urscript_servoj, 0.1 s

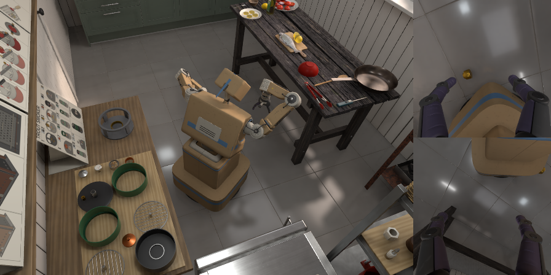R joints 159 26 -92 120 -84 42 97, 370 -174 621, 0 0 -100, 0 100 0, 126, tips 0 -74 146, 0 74 147. L joints 107 58 -124 136 -63 -37 -68, 294 344 286, 8 5 -100, 65 -76 1, 100, tips 0 58 146, 0 -58 147. Torso joints 12. Base. Camera -1101 -750 2148, 52 38 -77, 61 -80 2
servoj([2.7703, 0.4474, -1.6086, 2.1014, -1.4574, 0.7416, 1.6856]) # right
rq_move(0) # right
set_thumb([0.000, -0.074, 0.146]) # right
set_index([0.000, 0.074, 0.147]) # right
servoj([1.8611, 1.0110, -2.1709, 2.3700, -1.1040, -0.6455, -1.1828]) # left
rq_move(54) # left
set_thumb([0.000, 0.058, 0.146]) # left
set_index([0.000, -0.058, 0.147]) # left
set_torso([0.012])
set_base([0.000, 0.000, 0.0000])

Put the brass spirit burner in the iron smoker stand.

servoj([2.7679, 0.4457, -1.6107, 2.1008, -1.4571, 0.7399, 1.6855]) # right
servoj([1.6785, 1.2058, -2.1522, 2.3020, -0.8935, -0.6931, -1.4886]) # left
